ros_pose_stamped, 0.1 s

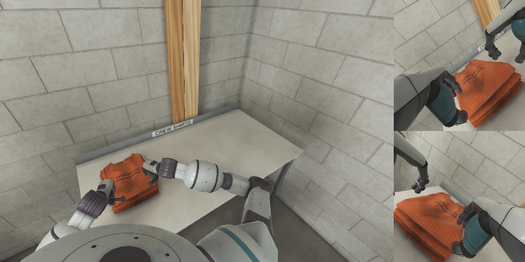R 701 -183 170, 21 4 -98, 96 18 21, 48, tips 22 24 153, 30 92 155, 6 93 154. L 692 28 166, 20 -4 -98, -96 20 -20, 49, tips 22 -24 153, 30 -93 155, 6 -93 154. Base. Camera 26 -32 1004, 66 -44 -61, -55 -84 2
right_pose: {position: {x: 0.7013, y: -0.1830, z: 0.1696}, orientation: {x: 0.633, y: 0.767, z: 0.083, w: 0.069}}
right_gripper: {position: 0.0482}
right_thumb: {thumb_x: 0.0217, thumb_y: 0.0238, thumb_z: 0.1532}
right_index: {index_x: 0.0298, index_y: 0.0923, index_z: 0.1545}
right_middle: {middle_x: 0.0060, middle_y: 0.0926, middle_z: 0.1544}
left_pose: {position: {x: 0.6917, y: 0.0278, z: 0.1664}, orientation: {x: -0.629, y: 0.771, z: -0.079, w: 0.065}}
left_gripper: {position: 0.0485}
left_thumb: {thumb_x: 0.0216, thumb_y: -0.0238, thumb_z: 0.1533}
left_index: {index_x: 0.0297, index_y: -0.0926, index_z: 0.1546}
left_middle: {middle_x: 0.0060, middle_y: -0.0928, middle_z: 0.1544}
base: {forward: 0.0000, left: 0.0000, turn_left: 0.000}

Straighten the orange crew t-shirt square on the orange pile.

right_pose: {position: {x: 0.7047, y: -0.1837, z: 0.1568}, orientation: {x: 0.634, y: 0.767, z: 0.078, w: 0.064}}
right_gripper: {position: 0.0485}
right_thumb: {thumb_x: 0.0218, thumb_y: 0.0237, thumb_z: 0.1532}
right_index: {index_x: 0.0299, index_y: 0.0928, index_z: 0.1546}
right_middle: {middle_x: 0.0060, middle_y: 0.0929, middle_z: 0.1545}
left_pose: {position: {x: 0.6919, y: 0.0227, z: 0.1516}, orientation: {x: -0.629, y: 0.771, z: -0.075, w: 0.058}}
left_gripper: {position: 0.0484}
left_thumb: {thumb_x: 0.0216, thumb_y: -0.0237, thumb_z: 0.1533}
left_index: {index_x: 0.0297, index_y: -0.0925, index_z: 0.1546}
left_middle: {middle_x: 0.0060, middle_y: -0.0932, middle_z: 0.1545}
base: {forward: 0.0000, left: -0.0002, turn_left: 0.000}
